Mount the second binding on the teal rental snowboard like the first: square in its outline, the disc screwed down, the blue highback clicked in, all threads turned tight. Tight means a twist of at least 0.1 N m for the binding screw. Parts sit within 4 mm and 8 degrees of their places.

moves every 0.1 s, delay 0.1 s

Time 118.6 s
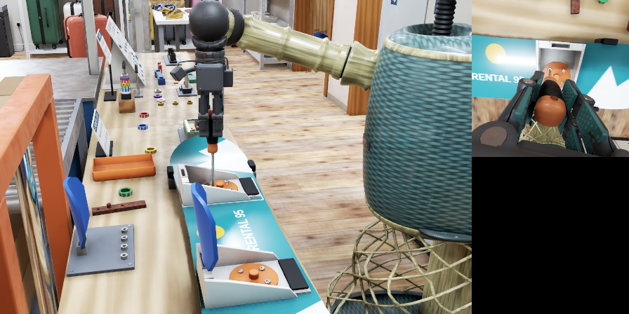C522 R486591520500600500518500598030e493552638

R501505500501549500500e504487502
R500505500500549500500e504489502
R500505500500550500500e505487502
R500505500501551500500e506484502
R500505499501551500500e506483500
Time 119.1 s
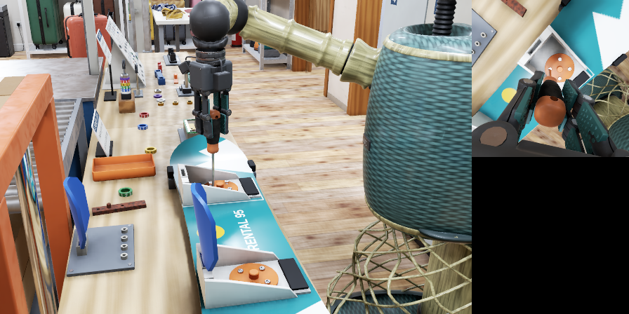C522 R486591520500600499589500546030e496543639

R500505500501551500500e506483500
R500505500501552500500e507482499
R500505500501552500500e508481499
R501505500501553500500e508480497
R500505500501553500500e509479497
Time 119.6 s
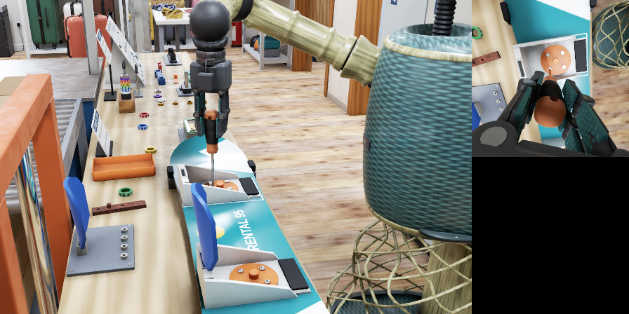C522 R486591519500600499591500458031e500533639

R500504500501550500500e509480496
R500504500501534499500e505488497
Re501496498
hold
hold
